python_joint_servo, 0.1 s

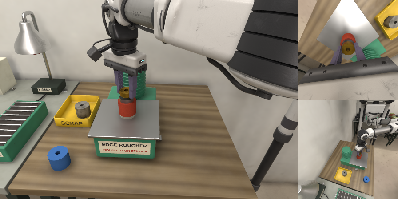R joints -46 106 89 108 74 86 -118, 705 -80 188, 0 0 -100, 83 -56 0, 36. Torso joints 647. Base. Camera 636 405 480, 0 -84 -55, -100 -1 2
arm.servo_j([-0.796, 1.851, 1.553, 1.890, 1.299, 1.500, -2.060])
arm.gripper.move(0.036)
torso.move(0.647)
base.move(0.000, 0.000, 0.000)

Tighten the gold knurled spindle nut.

arm.servo_j([-0.794, 1.802, 1.518, 1.890, 1.335, 1.547, -1.557])
arm.gripper.move(0.000)
